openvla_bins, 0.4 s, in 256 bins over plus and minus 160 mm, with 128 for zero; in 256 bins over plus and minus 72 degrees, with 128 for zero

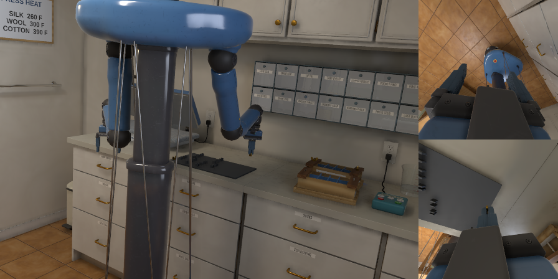R 226 67 2094, -9 97 21, 99 7 7, 3. L -506 52 1941, -8 97 21, 99 6 13, 94. Base. Camera 591, 9 -97 -21

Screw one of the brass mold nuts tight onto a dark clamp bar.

169 120 87 132 101 121 0 128 128 128 128 128 128 255 128 128 128
